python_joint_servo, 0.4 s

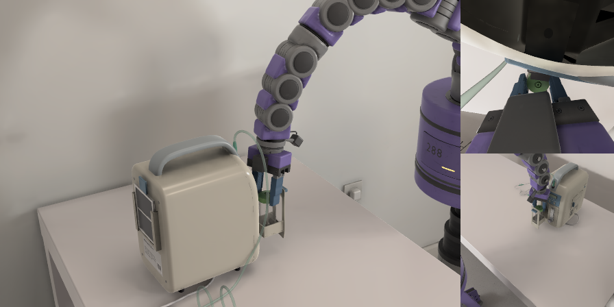R joints 2 20 11 19 -10 12 -33, 630 -126 917, 14 4 -99, 32 -95 1, 44. Torso joints 174. Base. Camera 1419 1035 1708, -46 -77 -43, -85 53 -3
arm.servo_j([0.030, 0.350, 0.198, 0.327, -0.178, 0.211, -0.577])
arm.gripper.move(0.044)
torso.move(0.174)
base.move(0.000, 0.000, 0.000)

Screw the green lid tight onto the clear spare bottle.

arm.servo_j([0.116, 0.353, 0.093, 0.339, -0.151, 0.193, 0.086])
arm.gripper.move(0.034)
